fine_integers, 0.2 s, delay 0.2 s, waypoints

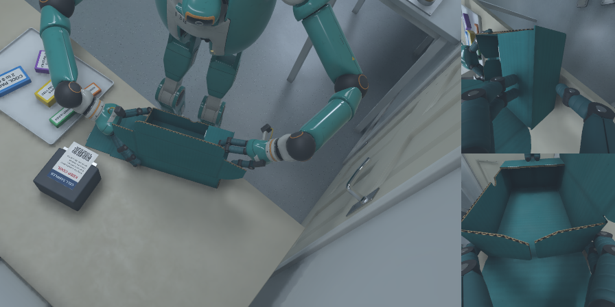R 505 1 879, -7 86 -50, 100 9 1, 126, tips 0 -90 136, 12 78 144, -12 77 145. L 476 242 915, 7 -67 -73, -7 73 -68, 55, tips 0 35 146, 12 -37 147, -12 -36 146. Base. Camera 992 248 1963, -45 0 -89, -34 93 17
50478,111,87855,-14990,-16479,-8707,12610,0,-9034,13600,1152,7789,14356,-1151,7725,14507,47641,24193,91471,-1453,28837,-11268,5527,0,3549,14551,1152,-3747,14704,-1152,-3629,14622,0,0,0

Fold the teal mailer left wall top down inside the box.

50391,170,87574,-15074,-16451,-8703,12579,0,-7798,14233,1151,6533,14827,-1152,6624,14872,47755,23150,90820,-1453,29492,-9785,5012,0,3049,14550,1151,-3667,14606,-1152,-3641,14738,0,46,1
